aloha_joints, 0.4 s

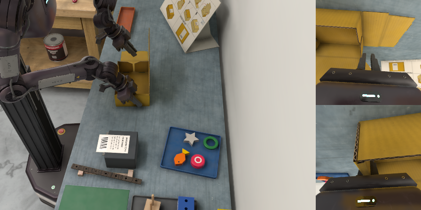R joints -20 0 -28 99 36 -46 -5, 412 -102 23, 53 -5 -85, 9 100 0, 10. L joints 69 49 -122 119 -15 -59 120, 402 138 100, 57 -5 -82, 9 100 0, 14. Torso joints 882. Base. Camera 405 -955 1020, 7 64 -77, 100 -8 2
[1.211, 0.850, -2.129, 2.083, -0.264, -1.031, 2.091, 0.12, -0.344, -0.001, -0.485, 1.736, 0.627, -0.808, -0.083, 0.09, 0.882, 0.000, 0.000, 0.000]

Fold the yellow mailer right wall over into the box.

[1.245, 0.898, -2.176, 2.096, -0.197, -1.000, 2.030, 0.12, -0.347, -0.001, -0.481, 1.685, 0.612, -0.738, -0.053, 0.00, 0.880, 0.000, 0.000, 0.000]
